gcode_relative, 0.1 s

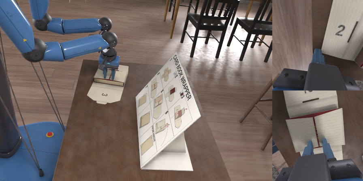R 469 77 43, 1 21 -98, 100 -3 0, 30. L 401 285 13, 0 6 -100, -4 -100 -6, 0. Base. Camera 631 -1012 749, -1 82 -58, 99 9 11

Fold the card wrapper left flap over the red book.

T1 G91 G1 X0.0 Y0.0 Z0.0 A0.0 B0.0 C0.0 S30.0
T2 G91 G1 X0.0 Y-0.1 Z2.2 A0.0 B0.0 C0.0 S0.2
